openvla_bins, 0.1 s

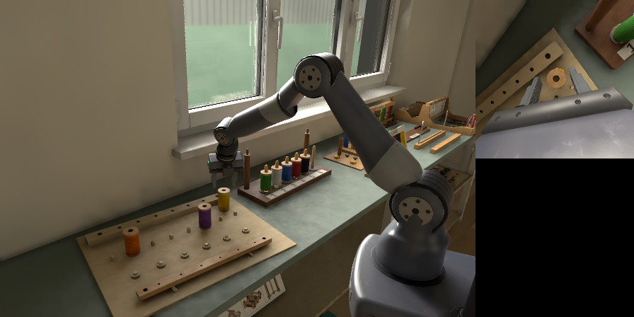R -48 84 1209, -9 74 67, 97 -8 22, 57. Base. Camera 649, 1 -92 -38

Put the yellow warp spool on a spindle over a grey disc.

129 128 128 128 127 128 133 128 128 128
